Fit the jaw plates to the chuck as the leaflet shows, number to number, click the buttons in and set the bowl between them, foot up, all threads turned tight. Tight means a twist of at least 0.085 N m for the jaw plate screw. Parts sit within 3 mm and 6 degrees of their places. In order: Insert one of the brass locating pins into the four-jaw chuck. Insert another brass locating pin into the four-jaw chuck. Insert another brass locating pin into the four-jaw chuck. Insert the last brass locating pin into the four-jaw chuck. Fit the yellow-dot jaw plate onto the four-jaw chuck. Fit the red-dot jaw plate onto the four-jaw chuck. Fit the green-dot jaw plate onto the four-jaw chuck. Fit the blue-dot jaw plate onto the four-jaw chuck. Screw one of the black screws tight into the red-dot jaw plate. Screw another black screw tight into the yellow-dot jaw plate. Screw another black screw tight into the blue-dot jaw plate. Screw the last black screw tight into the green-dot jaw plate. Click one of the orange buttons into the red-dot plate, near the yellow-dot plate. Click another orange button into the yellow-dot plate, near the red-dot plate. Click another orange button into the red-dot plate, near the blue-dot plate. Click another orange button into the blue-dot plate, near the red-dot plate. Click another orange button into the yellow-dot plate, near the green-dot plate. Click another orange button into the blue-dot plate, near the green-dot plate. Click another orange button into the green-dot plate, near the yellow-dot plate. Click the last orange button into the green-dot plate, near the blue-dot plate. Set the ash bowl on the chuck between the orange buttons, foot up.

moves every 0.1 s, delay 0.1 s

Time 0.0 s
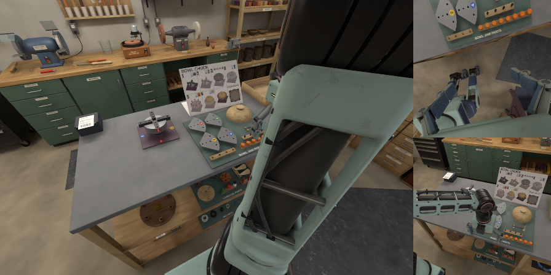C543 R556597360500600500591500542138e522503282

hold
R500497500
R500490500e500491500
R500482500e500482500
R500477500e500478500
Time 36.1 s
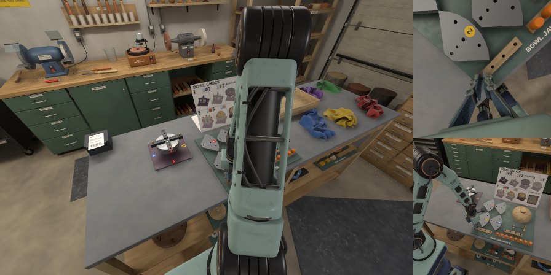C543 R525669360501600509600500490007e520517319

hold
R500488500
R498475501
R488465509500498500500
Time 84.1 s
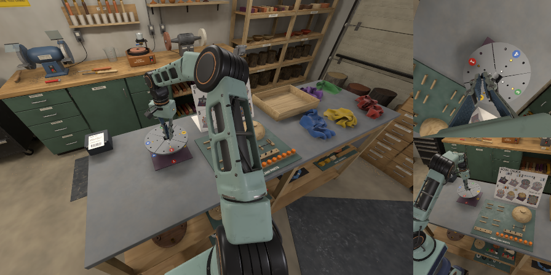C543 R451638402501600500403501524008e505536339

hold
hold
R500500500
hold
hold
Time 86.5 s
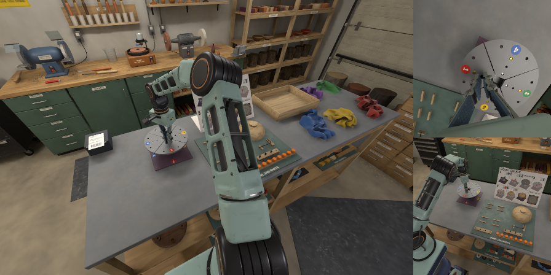C543 R450648402500600500416500554008e502539341

R500502500500559500500
R499502500500559500500
R499502500500559500500
R499502500500558501500
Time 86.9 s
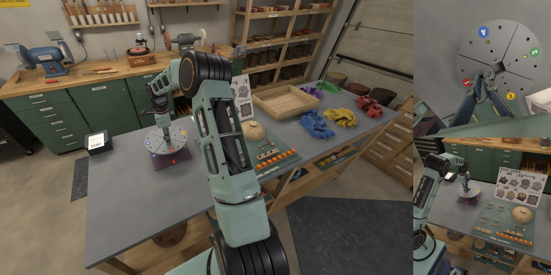C543 R450648402500600500486500599008e495537338

R499502500500559501500
R499502500500560500500
R499503500500559500500
R499503500500559501500
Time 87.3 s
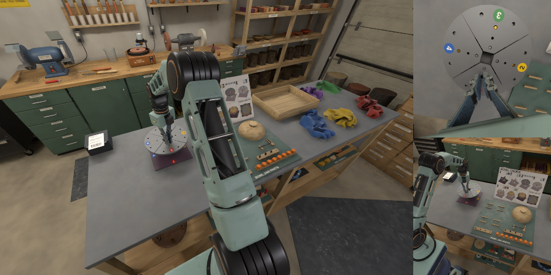C543 R450647402500600500567500574008e489536334

R499503500499559501500
R499503500499559500500
R499503500500559500500
R499503500500559500500
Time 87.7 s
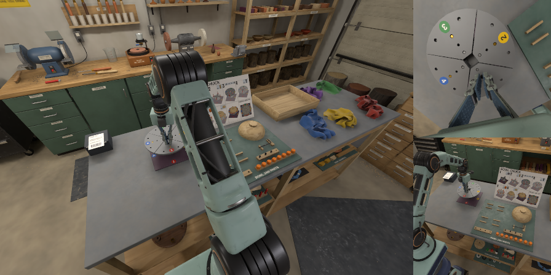C543 R450647402500600500600500497008e483535331

R499503500499559500500
R499503500499559500500
R499503500500559500500
R499504499500559500500
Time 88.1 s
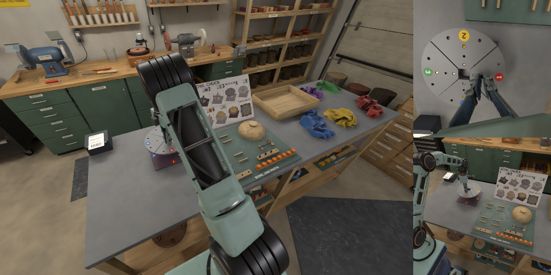C543 R450647402500600500562500421008e477536328

R499504499499558500500
R499504499499559500500
R499504499499558500500
R499504499499547499500
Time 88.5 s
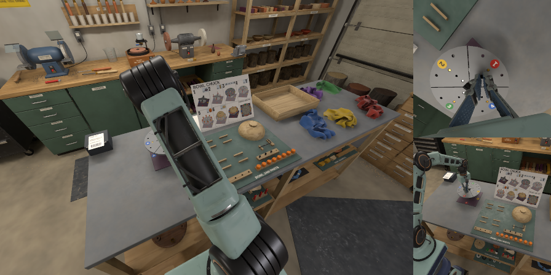C543 R450647402500600500480500402008e471538325

R499504498499534499500
R499504498499519500500
hold
hold
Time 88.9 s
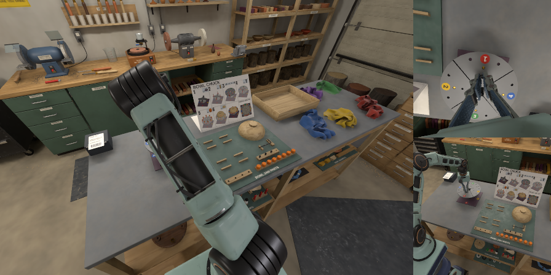C543 R450647402500600501434500425008e467539323

R499504498499500500510
hold
hold
hold
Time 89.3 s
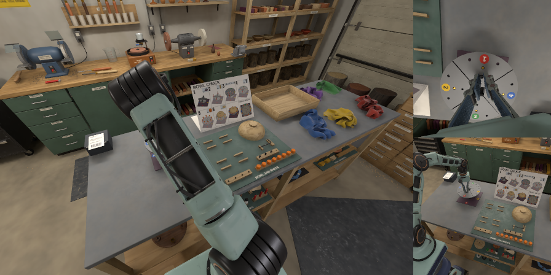C543 R450647402500600500433500425011e467539323

R500504500500499500500
R500503500500488500500
R500502499500475500500
R500502500500460500500
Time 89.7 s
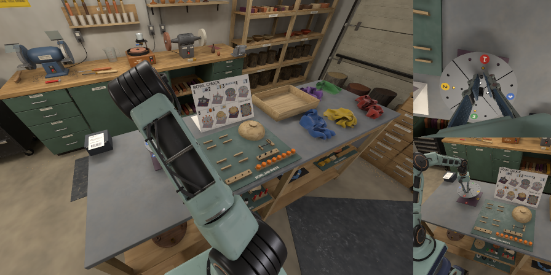C543 R450647402500600500439501421017e467539324

R500501500500448500500
R500501500500443500500
R500499500500442501500
R500499500500442500500
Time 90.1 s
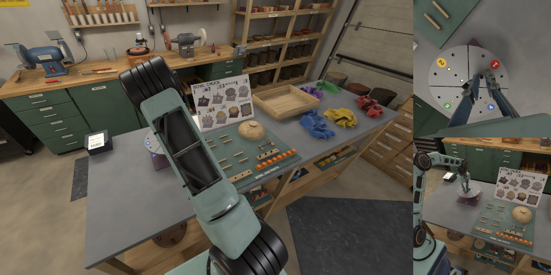C543 R450648401501600500506500400018e472537326

R500499501500442500500
R500499500500442500500
R500499500500442500500
R500500500500442500500
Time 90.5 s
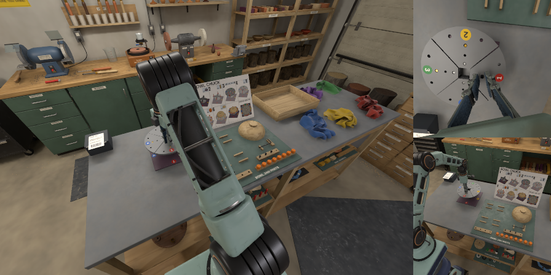C543 R450648401500600500580500440018e479536329

R500500501500441500500
R501499501500441500500
R500499500500442500500
R500500500500442500500
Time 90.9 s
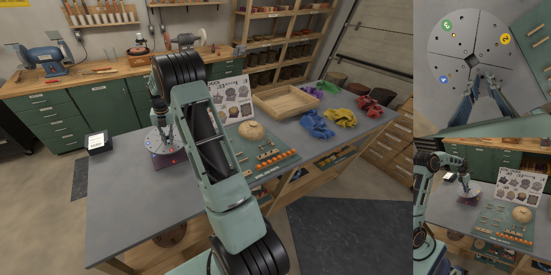C543 R450648402500600500597500522018e485535332

R500500500500442500500
R500500500500442500500
R500500500500442500500
R501500500500441499500e517505509
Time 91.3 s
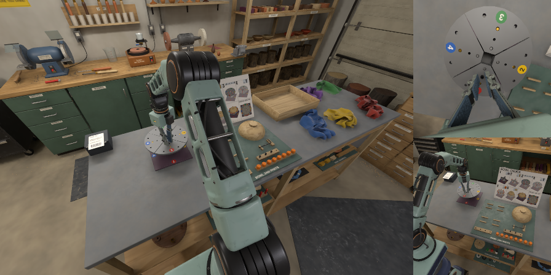C543 R450647402500600500546500589018e491536335

R501500500500442499500
R500499500500442500500
R500499500500442500500
R501500500500442500500
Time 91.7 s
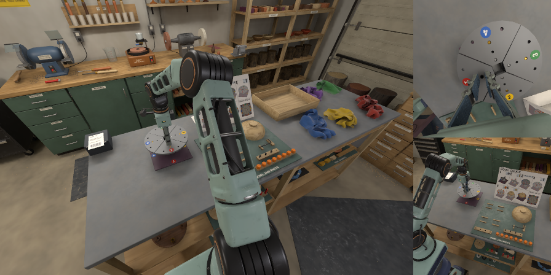C543 R450647401500600500471500596018e498537338

R500500500500444500500
R500500501500454500500
R500500500500467500500
R500501500500482500500
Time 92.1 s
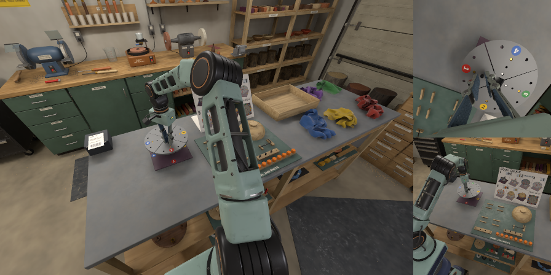C543 R450647401500600500410500543018e503540341

R500501500500494500482
hold
hold
hold
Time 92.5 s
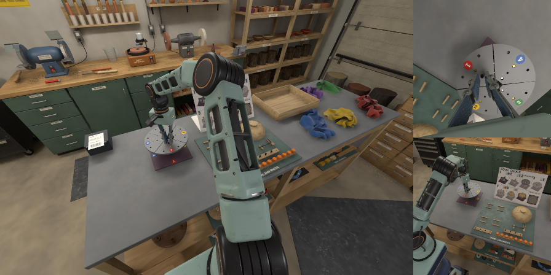C543 R450647401500600500402500521011e504540342

hold
hold
R500500500500502500500
R500500500500512500500
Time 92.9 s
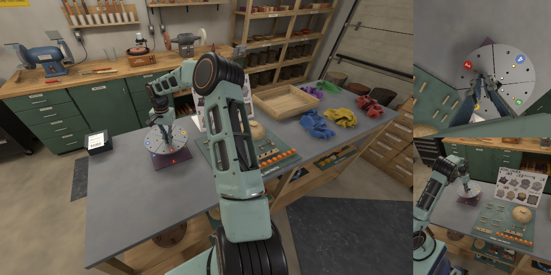C543 R450647401500600500402500521008e504540342

R500500500500525500500
R500500500500540500500
R500500500500552500500
R500500500500557500500
